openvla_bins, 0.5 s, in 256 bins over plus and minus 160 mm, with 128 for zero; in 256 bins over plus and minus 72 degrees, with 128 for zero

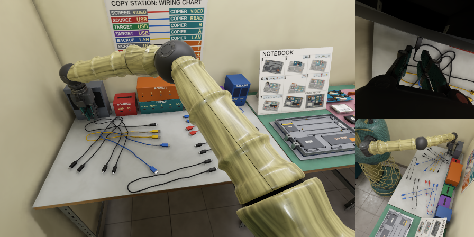R -431 -20 871, -1 69 72, 99 -9 10, 24. Base. Head -18 40. Camera 1412, 0 -77 -64

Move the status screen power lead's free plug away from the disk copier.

162 113 94 127 144 142 118 128 128 128 128 128
